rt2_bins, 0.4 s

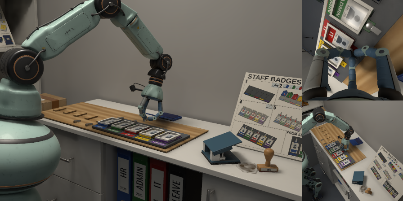R 434 -174 55, -36 2 -93, 93 -2 -36, 10, tips 0 -13 131, 12 5 132, -12 5 133. Base. Camera -708 -1054 477, 78 58 -23, 60 -80 2

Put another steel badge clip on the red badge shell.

0 128 126 122 128 128 128 255 128 128 128 128 128 128 128 128 128 128 128 128
